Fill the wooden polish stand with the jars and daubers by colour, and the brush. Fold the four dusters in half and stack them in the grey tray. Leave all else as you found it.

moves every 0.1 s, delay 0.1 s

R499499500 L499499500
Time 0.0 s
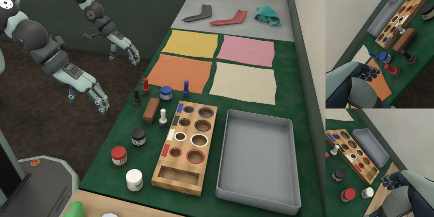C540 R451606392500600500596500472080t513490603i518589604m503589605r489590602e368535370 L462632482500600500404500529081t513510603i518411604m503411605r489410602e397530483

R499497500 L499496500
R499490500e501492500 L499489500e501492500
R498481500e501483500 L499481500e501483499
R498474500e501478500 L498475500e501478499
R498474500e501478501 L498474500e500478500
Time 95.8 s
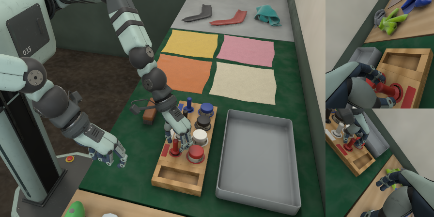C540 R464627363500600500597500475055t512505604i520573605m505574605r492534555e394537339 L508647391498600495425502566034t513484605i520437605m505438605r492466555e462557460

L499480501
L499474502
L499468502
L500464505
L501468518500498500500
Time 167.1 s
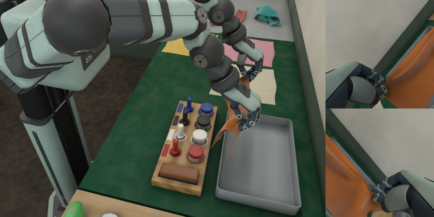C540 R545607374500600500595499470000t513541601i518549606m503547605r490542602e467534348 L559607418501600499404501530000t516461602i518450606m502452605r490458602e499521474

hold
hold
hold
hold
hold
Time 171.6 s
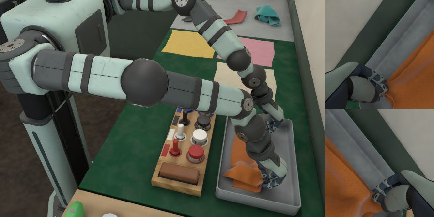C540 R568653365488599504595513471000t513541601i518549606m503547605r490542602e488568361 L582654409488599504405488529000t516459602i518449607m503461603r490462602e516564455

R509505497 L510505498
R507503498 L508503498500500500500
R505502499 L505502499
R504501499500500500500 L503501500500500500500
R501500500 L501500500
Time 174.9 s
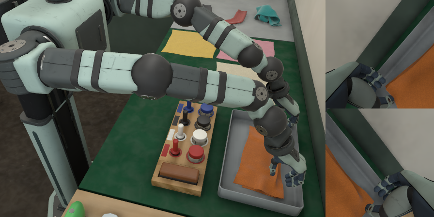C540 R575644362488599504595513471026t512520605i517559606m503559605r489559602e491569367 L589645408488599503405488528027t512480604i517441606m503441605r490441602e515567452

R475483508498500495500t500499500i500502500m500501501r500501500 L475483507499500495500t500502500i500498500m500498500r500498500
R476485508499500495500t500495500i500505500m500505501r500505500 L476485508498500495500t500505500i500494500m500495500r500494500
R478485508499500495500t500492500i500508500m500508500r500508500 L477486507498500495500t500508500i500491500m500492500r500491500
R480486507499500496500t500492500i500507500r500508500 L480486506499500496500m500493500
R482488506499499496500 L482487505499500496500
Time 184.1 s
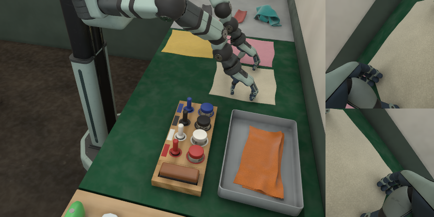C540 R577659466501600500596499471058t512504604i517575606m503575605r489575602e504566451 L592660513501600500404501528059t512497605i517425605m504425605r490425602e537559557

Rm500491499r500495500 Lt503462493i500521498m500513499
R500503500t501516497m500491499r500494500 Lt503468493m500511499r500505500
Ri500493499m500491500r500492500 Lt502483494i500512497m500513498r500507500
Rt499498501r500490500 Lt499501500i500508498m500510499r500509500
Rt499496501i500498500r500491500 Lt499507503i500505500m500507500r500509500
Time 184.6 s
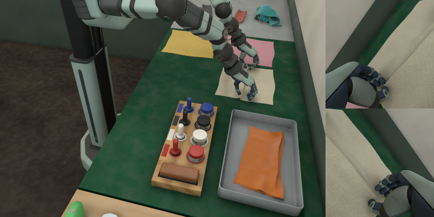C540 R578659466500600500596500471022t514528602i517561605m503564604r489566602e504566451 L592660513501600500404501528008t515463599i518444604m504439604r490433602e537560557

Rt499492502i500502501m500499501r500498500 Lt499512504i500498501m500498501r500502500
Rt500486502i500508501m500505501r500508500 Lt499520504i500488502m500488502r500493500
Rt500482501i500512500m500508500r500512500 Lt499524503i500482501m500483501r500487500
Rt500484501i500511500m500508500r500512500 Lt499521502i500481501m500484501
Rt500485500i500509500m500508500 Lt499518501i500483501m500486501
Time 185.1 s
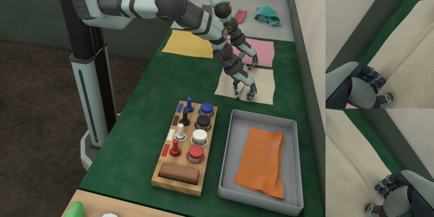C540 R577659467501600500596499472036t513517604i517565605m503566605r489566603e504566451 L591660513501600500404501528028t513480604i518440605m504437604r490434602e537559557

Rt500487500m500507500 Lt499515500i500489500m500491501
Rt500487499i500501500 Lt499514499i500497500m500494500
Rt500489499m501505500 Lt499513499i500503500m500495500
Rt500492499i501499500m501504501 Lt500509499
Rt500506500i500497500m500499500r500497500 Lt501491500i500504500m500502500r500502500
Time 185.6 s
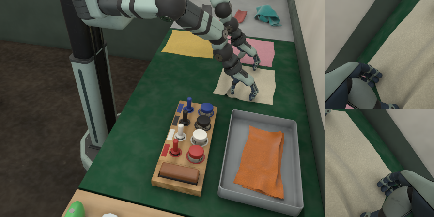C540 R577659467500600500596500471059t513502604i517574605m503573604r489573603e504566451 L592660513501600500404501528059t512497604i518424605m504425605r490428602e537559557

Rt501521500i500490500m500495500r500495500 Lt502474498i500511500m500507500
Rt502534496i499483499m500491499 Lt503460492i499519499m500511499
Rt502534493i500481498m500490499 Lt503463491i499519498m500512499r500503500
Rt501523495i500486498m500491499r500495500 Lt502479493i500515497m500512498r500506500
Rt500505499m500493500r500492500 Lt500499501i500510498m500509500r500509500
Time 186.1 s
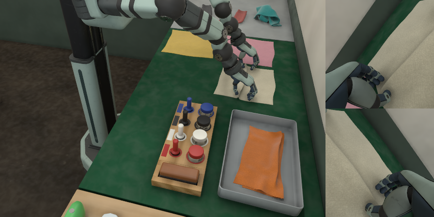C540 R577659466500600500596500471025t514527602i517563605m503566604r489568603e504566451 L592660513501600500404501528016t514465599i517437605m504435604r490430602e537560557

Rt499494503i500494500m500494501r500490500 Lt498509505i500506499r500510500
Rt499492503i500495500r500490500 Lt498511505i500503500r500511500
Rt499493502i500497500 Lt499508503
Rt499492502i500501500m500502500r500501500 Lt499509503i500499501m500498501r500501500
Rt499486503i500508501m500507501r500510500 Lt499516503i500492501m500491501r500491501
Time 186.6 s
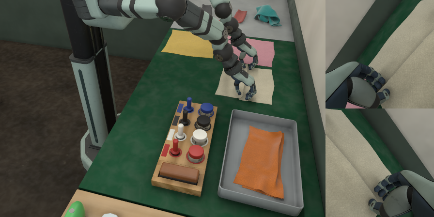C540 R577659466501600500596499471018t513528602i517558605m503559605r489556603e504566451 L592660513501600500404501528013t513469602i517442604m504443604r490444602e537559557

Rt500482502i500512501m500511501r500511500 Lt499521502i500488501m500487501r500488500
Rt500483501i500512501m500511501r500511499 Lt500520501i500487501m500487501r500488500
Rt500484500i500511500m500510500r500507499 Lt500519500i501489500m500489500r500492499
Rt500487499i500509499m500508500 Lt500516499i501492499m500492500
Rt500490499i500509499m500507500 Lt500513499r500498500
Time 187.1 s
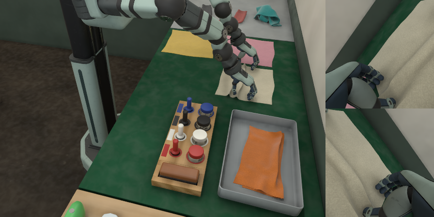C540 R577659467500600500596500472044t513511605i517567605m503568605r489569602e504566451 L591660513501600500404501528044t513487604i517431606m504431605r490431602e537559557

Ri501508500r500501500 Lt500510499
Rt500496500 Lt500503500i500501500m500497500r500501500
Rt500506501i500496501m500500501r500498500 Lt501486500i499509500m500502500r500505500
Rt501520500i500488500m500495501r500494500 L499502501t501470497i499517499m500507499
Rt502533495i500481498m500491499 Lt503457490i499523497m500512499
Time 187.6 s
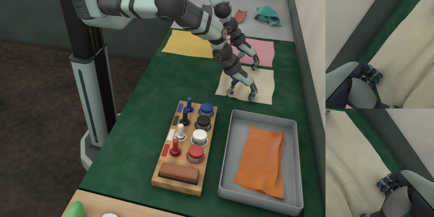C540 R577659467500600500596500471055t513504604i518572605m503571605r489570602e504566451 L591660513501600500404501528054t513495604i518429605m504429604r490432602e537559557

Rt503537491i500478496m500489498 Lt503464491m500511499r500503500
Rt502525493m500487498r500495500 Lt502482495m500510499r500506500
Rt500505499i500494499m500489499r500493500 Lt499503503i500503501m500508501r500509500
Rt499493503i500500501m500491500r500490500 Lt499509505i500500501m500506501r500511500
Rt498489505i500502502m500494501r500490500 Lt498510505i500499501r500509500
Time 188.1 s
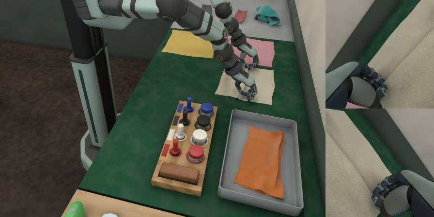C540 R578660466500600500596500472004t515539598i518550602m503561604r489562602e504566451 L592660513501600500404501528004t515461598i517448603m504440604r490438602e537559557

Lt499508503r500506500
Rt499491503i500505502m500500501r500500501 Lt499509502i500495501m500501500r500499500
Rt499485503i500511502m500507501r500510501 Lt499515502i501489502m500494501r500490500
Rt499481502i500516501m500511501r500514500 Lt500519502i501485502m500490501r500487500
Rt499480502i500515501m500512501r500510500 Lt500518501i501486501m500489501r500489500
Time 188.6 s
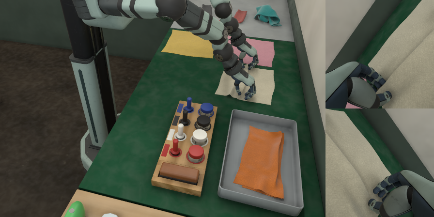C540 R577659466500600500596500472016t513528603i518555605m503558605r489556603e504566451 L592660513501600500404501528019t513474603i517444604m504441605r490444602e537559557

Rt500483500i500514500m500511500r500508499 Lt500516500i500487500m500490500r500492500
Rt500487500i500511500m500509500 Lt500513500i500490500m500493500
Rt500490499m500507500 Lt500511500i500492500
Ri500508499
hold
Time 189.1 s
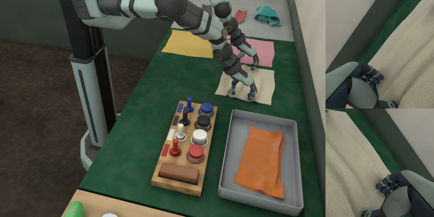C540 R577659467500600500596500472050t513506604i517568605m503570605r489569602e504566451 L591660513501600500404501528049t513491604i518430605m504430605r490431602e537559557

Rt500508500i500497500m500499500r500498500 Lt499500500i500498499
Rt501524498i500484499m500495500r500495500 Lt500487499i500506499m500502500r500503500
Rt503539492i500475497m500490499 Lt501475497i500512499m500506500
Rt504541488i500475495m500488499r500496500 Lt502467493i499517498m500509499
Rt502525491m500488498r500494500 Lt502475495r500504500
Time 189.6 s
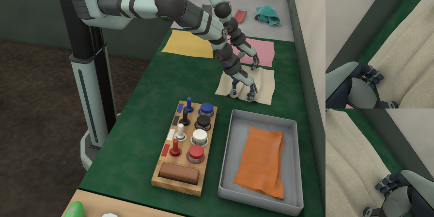C540 R577659467500600500596500472030t513521603i517560604m504567604r489565602e504566451 L591660513500600500404501528044t513488604i518434605m504430605r490433602e537559557

Rt500504499i500494499m500490499r500492500 Lt501491498i500506499m500510499r500507500
Rt499494504i500498501m500494500r500490500 Lt499504502i500501501m500508500r500509500
Rt499491505i500499501m500496501r500491500 Lt499508503i500499501r500508500
Rt499491504i500500501m500498501 Li500498501
Rt499489503i500504501m500501501r500501500 Lt499508502i500496501m500503500r500499500
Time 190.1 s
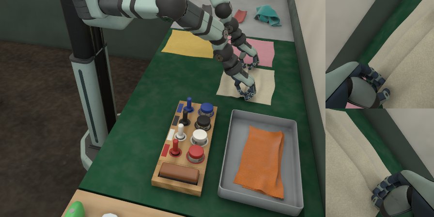C540 R577660466500600500596500472005t514536600i518550603m503557604r489554602e504566451 L592660513501600500404501528016t514469601i517445604m504437605r490442602e537559557

Rt499485503i500511502m500507501r500510500 Lt499512502i501492501m500498500r500492500
Rt499482502i500516501m500510501 Lt499515502i501489501m500496501r500489500
Rt499484501i500516501m500510501r500511500 Lt500514502i500490501m500496501r500491500
Rt499485501i500515501m500509501r500508500 Lt500513501i500491501m500496501
Rt500487501i500511501m500508501 Lt500512500i500494500
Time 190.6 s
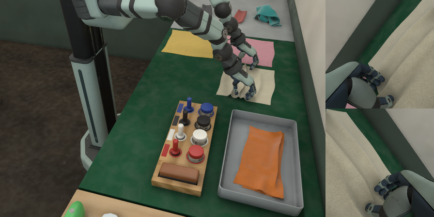C540 R577659467500600500596500472034t513516604i518563605m503564605r489564602e504566451 L592660513501600500404501528035t513482604i518435605m504435605r490434603e537559557

Rt500490500i500510500m500507501 Lt500512500i500495500m500496500
Rt500492500 Lt500511500
Rm500504501
Rt500501500i501500500m500501501r500498500 Lt500501500i501500500m500500501r500501500
Rt500505500i500495500m500499500 Lt500494500i500502500m500501500r500503500
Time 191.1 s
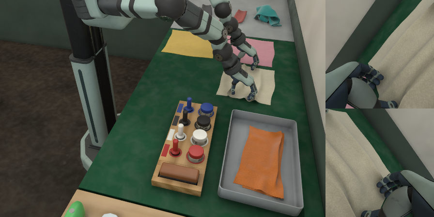C540 R577659467500600500596500471050t513507604i518573605m504568605r489568602e504566451 L592660513501600500404501528046t513491604i517431605m504432605r490433602e537559557

Rt500506500i500494500 Lt501479497i500510499m500505499r500504500
Ri500494500m500499500 Lt503466491i499518497m500509498
Rt501517499i500492500m500496500r500497500 Lt503462488i499521496m500511498r500503500
Rt502533493i499483498m500491499 Lt502478492m500510498r500505500
Rt504545484i499475495m500487497r500497500 Lt500498501i500507499m500506500r500508500
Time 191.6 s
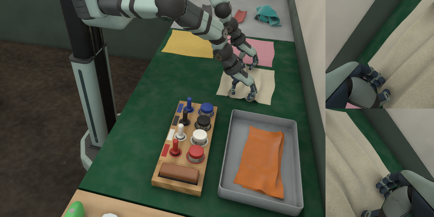C540 R577659467500600500596500471046t513509604i518568605m504566605r489565602e504566451 L592660513501600500404501528008t514463598i517444604m504440603r490437603e537560557

Rt504536486m500487497r500495500 Lt499508505i500502500r500509500
Rt501513495m500490498r500492500 Lt499510506i501501501m500501502r500508500
Rt500498502i500495499m500493500r500490500 Lt499510505m500501501r500506500
Rt499492505i500498501m500495501r500492500 Lt499507503i500500501
Rt499491505i500499501r500493500 Lt499513502i500493501m500495501r500493500
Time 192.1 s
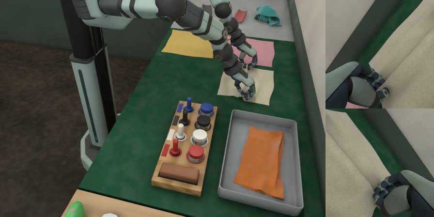C540 R577659467500600500596500472000t515541597i517552603m503555604r489556602e504566451 L592660513501600500404501528007t514466602i517448604m504446604r490448603e537559557

Rt499491504 Lt499516502i500487501m500490501r500489500
Rt499493503r500496500 Lt499521501i501482501m500484501
Rt499494502i501501500m500498500 Lt500521501i501482501m499485501r500491499
Rt499495502 Lt500519500i501486500m499488500
Lt500514500i500490500m499492501
